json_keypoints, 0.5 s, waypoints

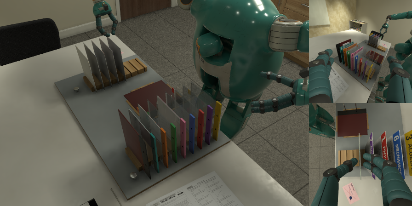R 338 -478 261, 3 46 -89, 99 -13 -4, 12, tips 0 -15 145, 12 14 147, -12 14 146. L 328 334 403, 40 -87 -27, -89 -44 9, 126, tips 0 75 145, 12 -74 147, -12 -74 147. Base. Camera 992 632 947, -48 -57 -67, -76 65 0
{"right": {"points": [334.8, -533.2, 367.8, 322.0, -475.5, 262.1, 354.0, -479.6, 260.9], "thumb": [0.0, -15.4, 145.2], "index": [11.5, 14.2, 146.7], "middle": [-11.5, 13.8, 146.2]}, "left": {"points": [279.7, 439.1, 435.3, 263.0, 302.0, 409.2, 393.5, 366.4, 396.2], "thumb": [0.0, 75.1, 145.4], "index": [11.5, -74.1, 146.5], "middle": [-11.5, -74.1, 146.5]}, "base": [0.0, 0.0, 0.000]}

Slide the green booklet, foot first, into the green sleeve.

{"right": {"points": [332.4, -532.3, 342.5, 319.4, -474.6, 236.8, 351.8, -478.8, 235.6], "thumb": [0.0, -14.6, 145.4], "index": [11.5, 13.7, 146.4], "middle": [-11.5, 13.3, 145.8]}, "left": {"points": [279.9, 439.4, 435.1, 263.1, 302.3, 409.0, 393.6, 366.7, 396.1]}}
